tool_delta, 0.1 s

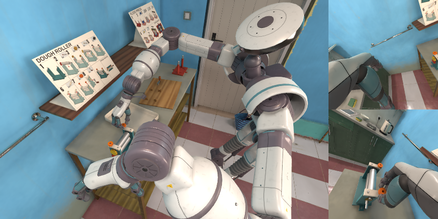R -244 799 759, 0 100 -1, -68 -1 -73, 19, tips 22 35 153, 34 75 155, 9 75 154. L -138 501 222, 0 100 0, 100 0 -1, 119, tips 21 14 152, 30 -130 154, 6 -130 154. Base. Camera 1796, 0 67 75, 100 0 0

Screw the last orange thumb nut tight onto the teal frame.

R500500503501500518485t501511497i499494498m499496498 L500500500500500500500 B500500500
